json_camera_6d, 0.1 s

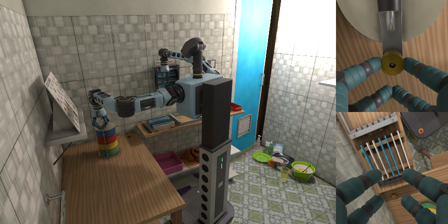R -20 -235 1599, 5 93 36, 8 36 -93, 22, tips 19 -19 131, 19 19 131, -19 19 131, -19 -19 131. L -436 99 1333, 5 93 37, 99 -9 9, 20, tips 18 18 130, 19 -18 131, -19 -5 126, -19 6 126. Base. Camera 817, -5 -93 -37
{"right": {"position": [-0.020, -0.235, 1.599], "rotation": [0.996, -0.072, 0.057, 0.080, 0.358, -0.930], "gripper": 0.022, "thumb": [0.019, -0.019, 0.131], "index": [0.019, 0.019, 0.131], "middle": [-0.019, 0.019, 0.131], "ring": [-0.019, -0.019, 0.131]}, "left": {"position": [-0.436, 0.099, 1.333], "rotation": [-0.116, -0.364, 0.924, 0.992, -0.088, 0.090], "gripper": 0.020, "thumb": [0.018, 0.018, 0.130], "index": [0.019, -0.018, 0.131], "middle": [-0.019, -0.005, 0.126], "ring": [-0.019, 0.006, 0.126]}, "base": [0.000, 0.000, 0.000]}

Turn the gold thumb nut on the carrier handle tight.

{"right": {"position": [-0.020, -0.235, 1.599], "rotation": [0.996, -0.073, 0.057, 0.079, 0.358, -0.930], "gripper": 0.022, "thumb": [0.019, -0.020, 0.131], "index": [0.019, 0.019, 0.131], "middle": [-0.019, 0.019, 0.131], "ring": [-0.019, -0.020, 0.131]}, "left": {"position": [-0.448, 0.098, 1.337], "rotation": [0.559, -0.327, 0.762, 0.828, 0.171, -0.535], "gripper": 0.005, "thumb": [0.018, 0.002, 0.124], "index": [0.019, 0.006, 0.120], "middle": [-0.019, 0.006, 0.120], "ring": [-0.019, -0.005, 0.120]}, "base": [0.000, 0.000, 0.000]}
